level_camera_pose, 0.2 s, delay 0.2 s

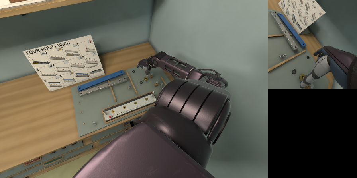R 57 629 496, 0 100 0, -67 0 74, 61, tips 12 -10 103, 12 89 104, 5 37 64, -9 34 56, -18 33 50. Base. Head -48 60. Camera 784, 0 87 50, 100 0 0
R514657374500600500433500574061t500500500i500500500m500500500r500500500l500500500 B500500500 E500500

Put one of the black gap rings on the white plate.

R513659376500600500438500578032t500514494i500483491m500499500 E501500
